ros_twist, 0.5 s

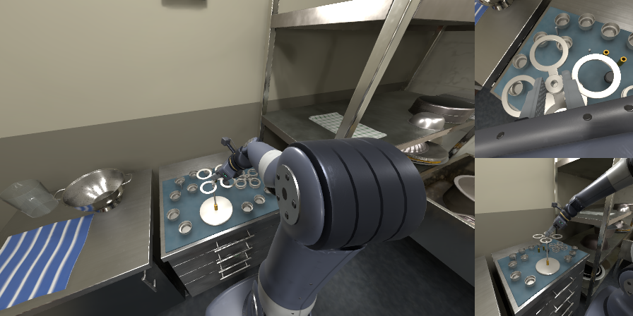R 481 25 231, 51 49 -71, 69 -72 0, 25. Base. Camera 21 121 671, 73 -30 -61, -38 -93 0

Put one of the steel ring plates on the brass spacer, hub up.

twist: {linear: {x: -0.016, y: 0.028, z: -0.018}, angular: {x: 0.01, y: -0.01, z: 0.02}}
gripper: {position: 0.016}
cmd_vel: {linear: {x: 0.000, y: 0.000}, angular: {z: 0.000}}
